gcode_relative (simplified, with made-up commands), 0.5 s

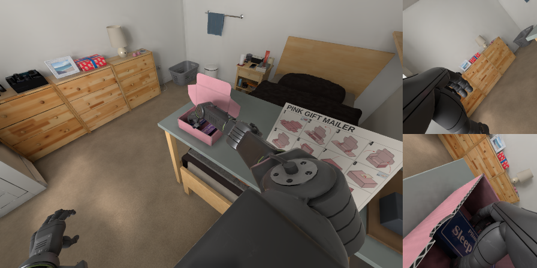R 642 -479 826, 4 -23 -97, 98 18 0, 50, tips 14 4 104, 18 67 106, 3 67 105, -11 67 102, -23 64 92. L 442 149 947, 45 -12 -88, -85 23 -47, 55, tips 13 -6 105, 18 -73 105, 4 -73 105, -10 -74 102, -23 -75 92. Base. Head -42 46. Camera 113 -55 1445, 51 -46 -72, -67 -74 0

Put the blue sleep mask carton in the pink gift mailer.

T1 G91 G1 X0.8 Y0.1 Z-2.0 A0.2 B0.1 C-0.4 S35.0
T1 M100 (thumb) -1.4 -0.5 -0.4
T2 G91 G1 X-0.3 Y0.3 Z0.1 A0.0 B0.0 C0.0 S54.9
